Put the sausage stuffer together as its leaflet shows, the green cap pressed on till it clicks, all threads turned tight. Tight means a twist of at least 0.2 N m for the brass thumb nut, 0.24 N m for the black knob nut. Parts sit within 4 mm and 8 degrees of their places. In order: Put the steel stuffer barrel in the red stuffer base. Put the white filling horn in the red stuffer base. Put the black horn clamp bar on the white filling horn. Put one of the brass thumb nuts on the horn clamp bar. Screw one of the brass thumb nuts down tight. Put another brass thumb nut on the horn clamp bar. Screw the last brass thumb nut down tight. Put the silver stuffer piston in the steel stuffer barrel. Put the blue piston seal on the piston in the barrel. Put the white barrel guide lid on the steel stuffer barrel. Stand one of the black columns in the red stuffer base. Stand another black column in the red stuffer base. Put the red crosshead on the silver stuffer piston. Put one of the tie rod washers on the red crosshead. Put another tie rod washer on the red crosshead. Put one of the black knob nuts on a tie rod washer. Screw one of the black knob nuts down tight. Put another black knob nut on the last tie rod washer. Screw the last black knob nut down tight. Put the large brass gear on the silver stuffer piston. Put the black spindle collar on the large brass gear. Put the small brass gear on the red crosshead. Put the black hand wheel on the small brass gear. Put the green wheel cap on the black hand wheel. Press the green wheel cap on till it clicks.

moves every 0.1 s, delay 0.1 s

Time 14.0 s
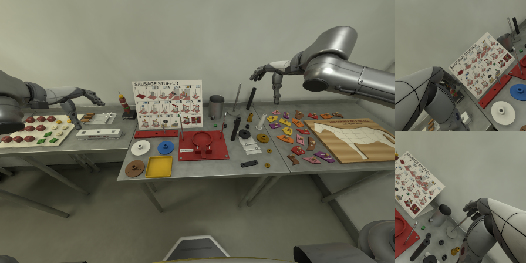C546 R569570378494598516470483594104t506467621i525636619m507631623r489630621e644542286 L399580351504598517480517404103t509510633i525388635m506387635r489387631e348526241 E497546

Rt500497496m500508492
Rr500502497
R500499499t500500499i500499501m500500501r500498501
R498494502t500504502i500496504m500494506r500494505
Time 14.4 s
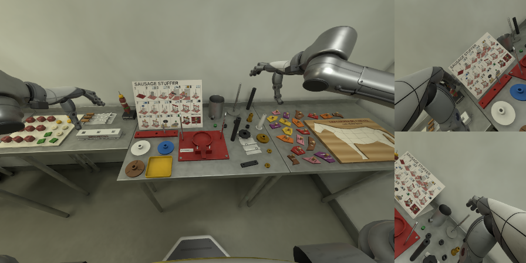C546 R569570378494598516470483594104t506462615i525642612m507642612r488642609e644542286 L399580351504598517480517404103t509510633i525388635m506387635r489387631e348526241 E497546

R496489507t501506506i500492508m500491509r500491508
R490499519t501508508i500490509m500489509r500490510
R483515531500499499500t501511508i500489509m500489509r500490509
R479526539t501505504i500495504m500495504r500496504
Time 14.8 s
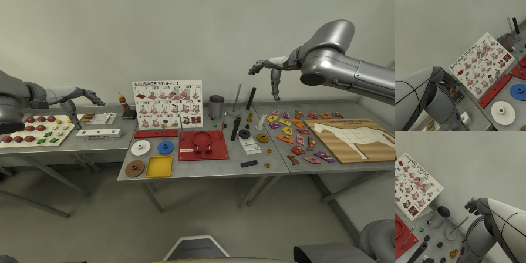C546 R565569384494599516469483594104t506470623i525632621m507631623r489632619e639546296 L399580351504598517480517404103t509510633i525388635m506387635r489387631e348526241 E497546

R478528540500499500500t500503502i500495504m500496503r500496503
R479529538500499500500i500497503
R479528538
R479528538501499500500t500501500
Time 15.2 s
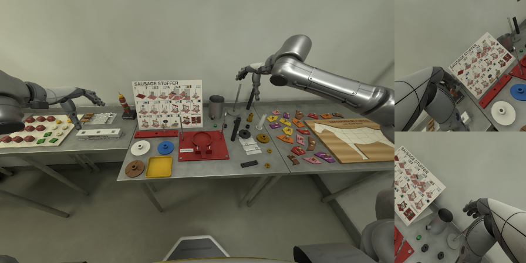C546 R556582401495599514468485593104t507475627i525626626m507626627r489627623e628556310 L399580351504598517480517404103t509510633i525388635m506387635r489387631e348525240 E497546

R479528539501499500500i500499500
R479529539501499499500t499504502i500496502m500498501
R479529539501499499500t500501500i500499500m500500501
R479528539501499500500t500502501i500498501e460513524
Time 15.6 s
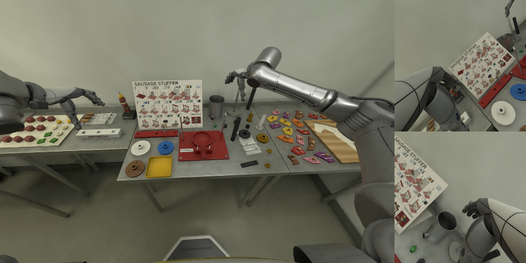C546 R547594418495599513466486593104t507477627i525623628m507624628r489626624e613563321 L399580351504598517480517404103t509510633i525388635m506387635r489387631e349526240 E497546

R479528539t499507502i500496501m500498500e457511523
R479528539501499500500t500500499i500502499m500500499e452511522
R480528538e448509522
R483528533
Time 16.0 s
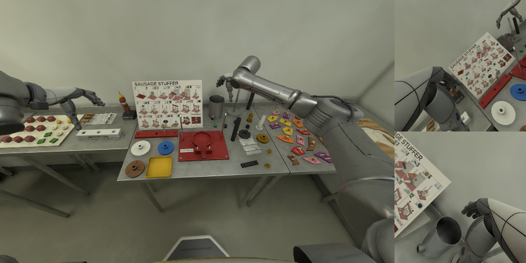C546 R538607435494599512464487592104t508480628i525623628m507624628r489626624e593567331 L399580351504598517480517404103t509510633i525388635m506387635r489387631e349526240 E497546

R486527526502500499500t500498499m500501500
R492524515
R498520505
R503512499
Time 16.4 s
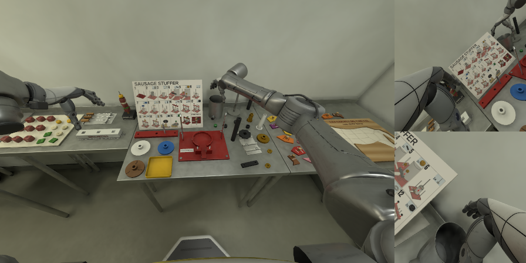C546 R533617445495599512463487592104t507478626i525625627m507626627r489626624e581570334 L399580351504598517480517404103t509510633i525388635m506387635r489387631e349525240 E497546

hold
hold
R500499499500500500500
hold
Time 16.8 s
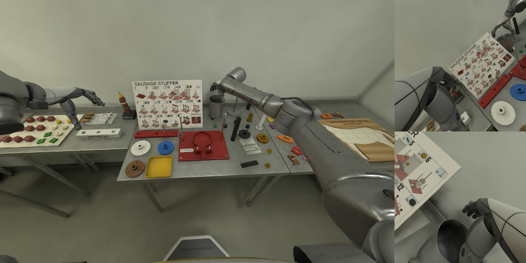C546 R533620445495599513464486592104t507478626i525625627m507626627r489626624e580571334 L399580351504598517480517404103t509510633i525388635m506387635r489387631e349525240 E497546

hold
hold
hold
R502499498
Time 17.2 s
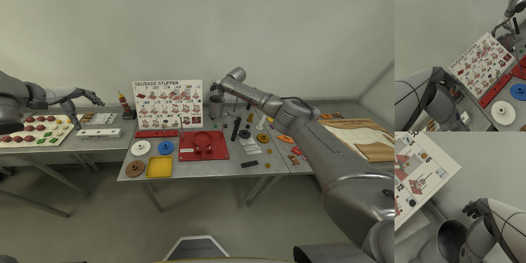C546 R533620445495599513464486592104t507478626i525625627m507626627r489626624e581571334 L399580351504598517480517404103t509510633i525388635m506387635r489387631e349525240 E497546

R502499498
hold
hold
R501506497t500503501i500497502m500497502r500497502
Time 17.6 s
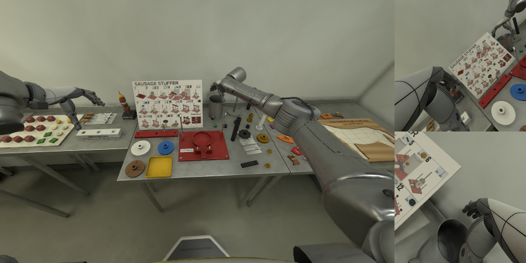C546 R533620445495599513464486592104t507478626i525625627m507626627r489626624e581571334 L399580351504598517480517404103t509510633i525388635m506387635r489387631e349525240 E497546

R501513497t501505502i500495503m500495503r500494504
R501519497i500495503m500495503
R501519498t500504502i500496503m500495503r500494503
R502517498t500503502i500496503m500496503r500496502
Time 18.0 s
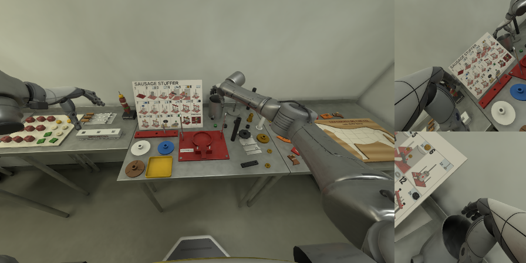C546 R533627445495599513464486592104t508483628i525620630m507620631r489620628e579575333 L399580351504598517480517404103t509510633i525388635m506387635r489387631e349525240 E497546

R502511498
R501505498t500501500i500498501m500501500r500498501
Rt500505501i500494502m500499500r500496502
Rt499511502i499490503m500497500
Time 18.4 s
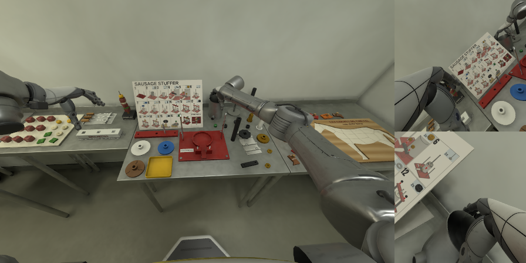C546 R533630445495599513464486592104t508486630i525619632m506618632r489616630e578576333 L399580351504598517480517404103t509510633i525388635m506387635r489387631e349525240 E497546

Rt499516503i499488503m500495500
Rt499513502r500499501
Rt499515502i500490503m500496501r500498501
R501500498t499527502i499483504m500493501
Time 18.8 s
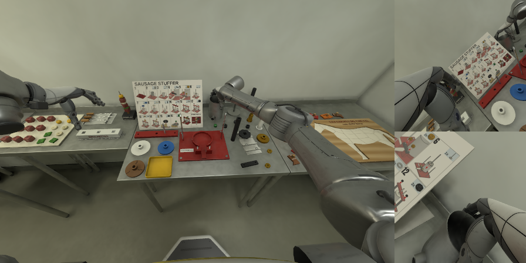C546 R533630445495599513464486592104t509493632i525614633m506613633r489613631e578576333 L399580351504598517480517404103t509510633i525388635m506387635r489387631e349525240 E497546

Rt499530502i499480504m500493501
Rt499531502
Rt500534502i498478506m500492502r500497500
Rt500534502
Rt500534502m500493502
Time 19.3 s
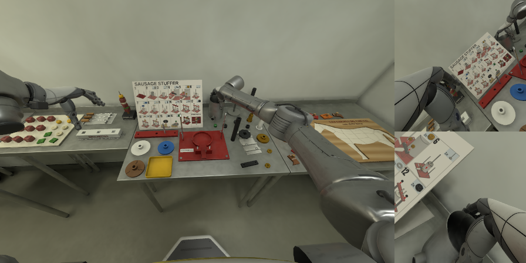C546 R533630445495599513464486592103t509493633i526616633m506609634r489610632e578576333 L399580351504598517480517404103t509510633i525388635m506387635r489387631e349525240 E497546

Rt500534502i498474506m500494501
Rt500534502
Rt500534501
Rt500534501i497472506
Rt500534501
Rt500533501
Rt500533501i497474506
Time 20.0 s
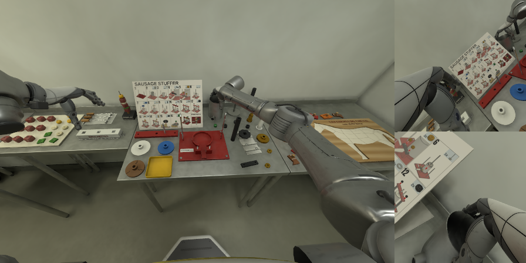C546 R533630445495599513464486592103t509494633i526618633m507610635r489609632e579576333 L399580351504598517480517404103t509510633i525388635m506387635r489387631e349526240 E497546

R501499499t500533501i497473506
R501489498t500532501
R500475496t500532501
R498459489500499500500t500532501i497471506m501491500e516481501
R496449482500497500500t500533501i497478504r500494501
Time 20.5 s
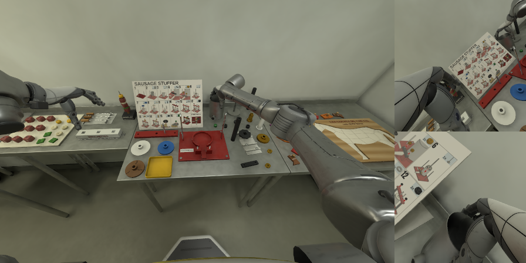C546 R533624443495599513464486592100t510495633i526612635m506611635r489610631e584573332 L399580351504599517480517404103t509510633i525388635m506387635r489387631e349525239 E497546

R494445478500496501500t499531501r500493501
R492446477500496501500t499531501 L501499497
R491449475500495500500t499532501m500490501
R489456472500494500500t499532501
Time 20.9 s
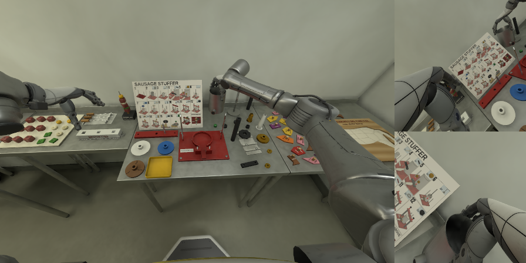C546 R530603435494599513459485590100t510495633i525611635m507611635r488608632e593565331 L399580351504598517480517404103t509510633i525388635m506387635r489387631e349525240 E497546

R486471463499492500500t499532501e518488494
R483485454499491501500t499532501i498480504e520496492
R482493450499490501500t499532501e519501491
R482496450499490500500t499532500m501491500e516503491
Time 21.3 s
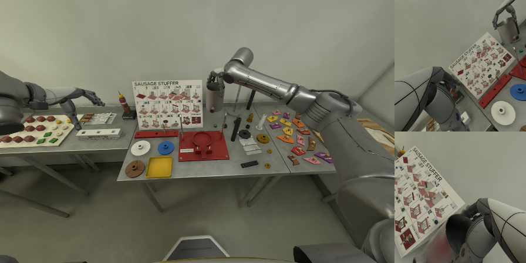C546 R523594419493599513449485585100t510495633i525611635m506611635r488608632e603562327 L399580351504598517480517404103t509510633i525388635m506387635r489387631e349525239 E497546

R481497450499490500500t499532500r501495501e513504492
R481500450499490501500t499532500e511505493
R482510455499490501500t498532501r501494501e509509493
R485522460499492500500t498531501e506516493
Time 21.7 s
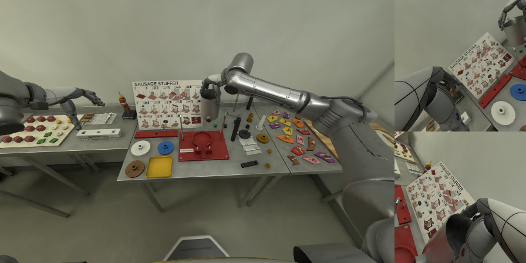C546 R515595399491599512438485577100t510496633i526612635m507611635r489608632e608566324 L399580351504598517480517404103t509510633i525388635m506387635r489387631e349525240 E497546

R488534466499493500500t498532501i497480504e504523492
R490540472499494500500t498532501e501527492
R492539477499495500500t498532501e500526492
R494533482500496501500t498532501e499522493
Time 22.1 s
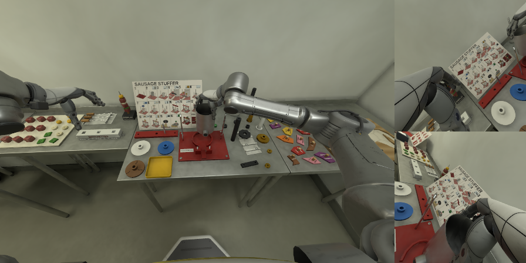C546 R509610385490599510431486571100t510495633i525611635m507611635r489608632e610576320 L399580351504598517480517404103t509510633i525388635m506387635r489387631e349526240 E497546

R496525488t498532501e498517495
R499517494t498532501
R501508498t498532501
Rt498532501
